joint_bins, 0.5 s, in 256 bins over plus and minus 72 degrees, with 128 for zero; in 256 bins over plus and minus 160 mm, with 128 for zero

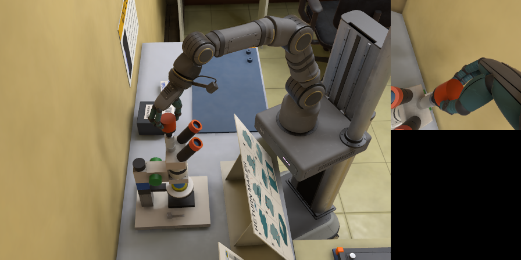R joints 6 13 10 69 -1 60 -3, 562 35 434, 2 -1 -100, 99 10 2, 35, tips 13 14 104, 18 61 105, 3 61 105. Torso joints 575. Base. Camera 792 702 1225, -27 -59 -76, -89 45 -3

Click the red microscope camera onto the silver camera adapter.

128 128 128 130 128 127 128 63 128 128 128 128 128 128 128 128 128 128 128 128 128
